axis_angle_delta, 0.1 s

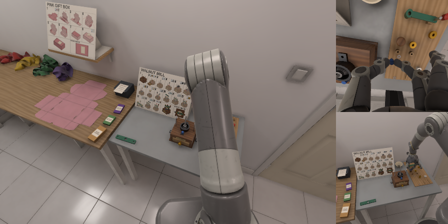R 598 -131 112, -1 -5 -100, -31 -95 5, 8, tips 0 -18 175, 30 103 172, 0 14 177, -30 103 173. Base. Camera 19 152 900, 67 -4 -74, -6 -100 0

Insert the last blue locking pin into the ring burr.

position: 1.7 4.4 1.8; rotation: 0.45 0.88 0.13 0.2; gripper: 0.0; thumb: 0.0 0.5 -0.2; index: 0.0 -0.6 0.3; middle: 0.0 -1.0 -0.4; ring: 0.0 -0.4 0.2
base: 0.0 0.0 0.0
